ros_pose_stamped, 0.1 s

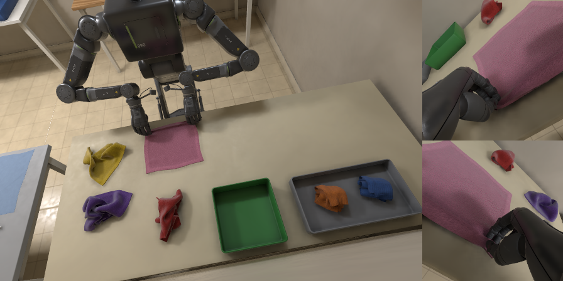R 332 -120 15, 9 1 -100, 99 6 9, 0, tips 17 45 120, 21 61 125, 3 58 124, -13 54 122, -28 56 109. L 326 109 17, 9 0 -100, -99 5 -9, 0, tips 15 -50 120, 22 -55 125, 4 -53 123, -13 -51 122, -28 -53 109. Base. Camera 976 201 910, -50 -1 -87, 16 98 -10
right_pose: {position: {x: 0.3319, y: -0.1203, z: 0.0152}, orientation: {x: 0.684, y: 0.728, z: 0.033, w: 0.030}}
right_gripper: {position: 0.0000}
right_thumb: {thumb_x: 0.0166, thumb_y: 0.0448, thumb_z: 0.1204}
right_index: {index_x: 0.0208, index_y: 0.0606, index_z: 0.1253}
right_middle: {middle_x: 0.0034, middle_y: 0.0580, middle_z: 0.1244}
right_ring: {ring_x: -0.0127, ring_y: 0.0538, ring_z: 0.1215}
right_little: {little_x: -0.0276, little_y: 0.0562, little_z: 0.1092}
left_pose: {position: {x: 0.3258, y: 0.1090, z: 0.0171}, orientation: {x: -0.690, y: 0.723, z: -0.033, w: 0.031}}
left_gripper: {position: 0.0000}
left_thumb: {thumb_x: 0.0153, thumb_y: -0.0502, thumb_z: 0.1196}
left_index: {index_x: 0.0223, index_y: -0.0553, index_z: 0.1251}
left_middle: {middle_x: 0.0035, middle_y: -0.0529, middle_z: 0.1233}
left_ring: {ring_x: -0.0127, ring_y: -0.0507, ring_z: 0.1216}
left_little: {little_x: -0.0278, little_y: -0.0526, little_z: 0.1095}
base: {forward: 0.0000, left: 0.0000, turn_left: 0.000}

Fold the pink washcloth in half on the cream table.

right_pose: {position: {x: 0.3314, y: -0.1210, z: 0.0125}, orientation: {x: 0.686, y: 0.727, z: 0.030, w: 0.029}}
right_thumb: {thumb_x: 0.0192, thumb_y: 0.0648, thumb_z: 0.1103}
right_index: {index_x: 0.0199, index_y: 0.0424, index_z: 0.1183}
right_middle: {middle_x: 0.0041, middle_y: 0.0505, middle_z: 0.1213}
right_ring: {ring_x: -0.0127, ring_y: 0.0536, ring_z: 0.1215}
left_pose: {position: {x: 0.3258, y: 0.1090, z: 0.0244}, orientation: {x: -0.690, y: 0.723, z: -0.032, w: 0.031}}
left_thumb: {thumb_x: 0.0186, thumb_y: -0.0672, thumb_z: 0.1103}
left_index: {index_x: 0.0198, index_y: -0.0389, index_z: 0.1181}
left_middle: {middle_x: 0.0041, middle_y: -0.0480, middle_z: 0.1208}
left_ring: {ring_x: -0.0127, ring_y: -0.0505, ring_z: 0.1216}
left_little: {little_x: -0.0278, little_y: -0.0525, little_z: 0.1094}
base: {forward: -0.0001, left: 0.0000, turn_left: 0.000}
